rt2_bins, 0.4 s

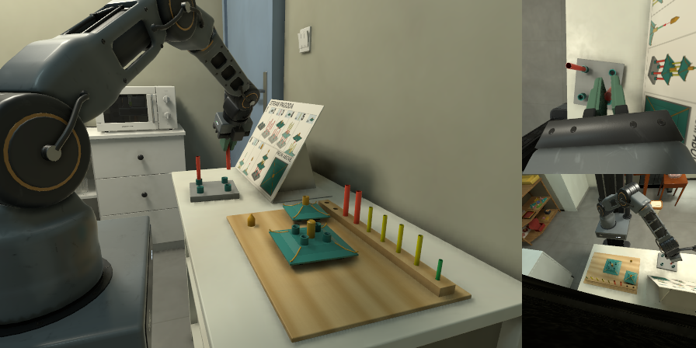R 398 551 150, -12 58 -80, 98 20 1, 11. Base. Camera 211 -394 320, 29 92 -27, 96 -30 0

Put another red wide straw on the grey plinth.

0 124 150 111 128 128 128 255 128 128 128
